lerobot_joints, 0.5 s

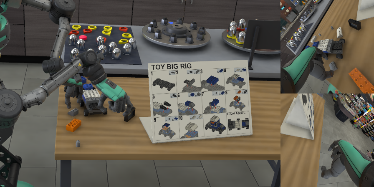R joints 33 44 -37 115 20 -89 61, 502 -223 145, 1 0 -100, 94 -35 1, 39, tips 15 10 115, 15 84 116, 6 43 74, -10 41 66, -21 39 59. L joints 78 11 -110 105 50 -105 151, 362 14 53, 0 0 -100, -63 -77 -1, 27, tips 15 -18 124, 15 -75 125, 6 -44 74, -10 -40 66, -21 -39 59. Torso joints 305. Base. Camera 350 -1650 969, 15 88 -46, 99 -12 8
{"right_j1.pos": 32.7, "right_j2.pos": 44.2, "right_j3.pos": -37.2, "right_j4.pos": 115.0, "right_j5.pos": 20.3, "right_j6.pos": -89.0, "right_j7.pos": 61.4, "right_grip.pos": 41, "right_thumb_x.pos": 14.9, "right_thumb_y.pos": 9.6, "right_thumb_z.pos": 115.0, "right_index_x.pos": 14.8, "right_index_y.pos": 84.0, "right_index_z.pos": 116.1, "right_middle_x.pos": 6.1, "right_middle_y.pos": 43.1, "right_middle_z.pos": 74.5, "right_ring_x.pos": -9.7, "right_ring_y.pos": 40.5, "right_ring_z.pos": 65.6, "right_little_x.pos": -20.9, "right_little_y.pos": 39.1, "right_little_z.pos": 59.1, "left_j1.pos": 78.2, "left_j2.pos": 11.3, "left_j3.pos": -110.4, "left_j4.pos": 104.6, "left_j5.pos": 50.2, "left_j6.pos": -104.9, "left_j7.pos": 150.8, "left_grip.pos": 28, "left_thumb_x.pos": 15.2, "left_thumb_y.pos": -17.9, "left_thumb_z.pos": 124.3, "left_index_x.pos": 14.9, "left_index_y.pos": -75.5, "left_index_z.pos": 125.3, "left_middle_x.pos": 6.1, "left_middle_y.pos": -43.8, "left_middle_z.pos": 73.9, "left_ring_x.pos": -9.5, "left_ring_y.pos": -40.1, "left_ring_z.pos": 66.0, "left_little_x.pos": -21.5, "left_little_y.pos": -39.0, "left_little_z.pos": 59.3, "t1.pos": 305.0, "forward.pos": 0.0, "left.pos": 0.0, "turn_left.pos": 0.0}

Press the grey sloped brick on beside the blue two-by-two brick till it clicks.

{"right_j1.pos": 32.6, "right_j2.pos": 44.3, "right_j3.pos": -37.2, "right_j4.pos": 115.0, "right_j5.pos": 20.3, "right_j6.pos": -89.0, "right_j7.pos": 61.4, "right_grip.pos": 41, "right_thumb_x.pos": 14.9, "right_thumb_y.pos": 9.6, "right_thumb_z.pos": 115.0, "right_index_x.pos": 15.5, "right_index_y.pos": 83.5, "right_index_z.pos": 117.0, "right_middle_x.pos": 6.1, "right_middle_y.pos": 43.1, "right_middle_z.pos": 74.6, "right_ring_x.pos": -9.7, "right_ring_y.pos": 40.6, "right_ring_z.pos": 65.0, "right_little_x.pos": -21.5, "right_little_y.pos": 39.2, "right_little_z.pos": 58.4, "left_j1.pos": 74.8, "left_j2.pos": 10.1, "left_j3.pos": -112.7, "left_j4.pos": 100.5, "left_j5.pos": 46.9, "left_j6.pos": -102.0, "left_j7.pos": 151.0, "left_grip.pos": 28, "left_thumb_x.pos": 14.9, "left_thumb_y.pos": -17.9, "left_thumb_z.pos": 124.3, "left_index_x.pos": 14.7, "left_index_y.pos": -74.8, "left_index_z.pos": 125.2, "left_middle_x.pos": 6.6, "left_middle_y.pos": -43.1, "left_middle_z.pos": 74.1, "left_ring_x.pos": -9.5, "left_ring_y.pos": -40.2, "left_ring_z.pos": 65.7, "left_little_x.pos": -20.8, "left_little_y.pos": -38.9, "left_little_z.pos": 59.5, "t1.pos": 305.0, "forward.pos": 0.1, "left.pos": -0.1, "turn_left.pos": 0.0}
